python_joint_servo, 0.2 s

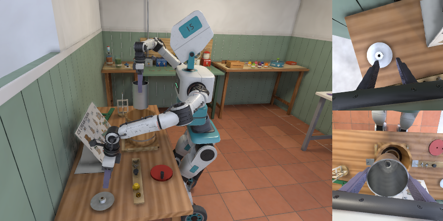R joints 132 11 -101 87 -49 91 -107, 387 1 387, 0 0 -100, 0 100 0, 103. L joints 103 66 -123 70 103 -62 0, 524 536 104, 18 0 -98, 0 -100 0, 52. Torso joints 321. Base. Camera 323 1286 823, -8 -90 -42, -100 7 4
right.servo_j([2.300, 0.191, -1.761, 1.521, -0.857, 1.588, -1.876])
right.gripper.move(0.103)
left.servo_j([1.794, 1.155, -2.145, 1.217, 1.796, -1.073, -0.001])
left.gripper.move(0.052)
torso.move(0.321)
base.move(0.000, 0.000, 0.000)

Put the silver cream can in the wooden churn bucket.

right.servo_j([2.235, 0.147, -1.801, 1.578, -0.913, 1.477, -1.822])
right.gripper.move(0.093)
left.servo_j([1.669, 1.083, -2.121, 1.025, 1.896, -1.000, -0.140])
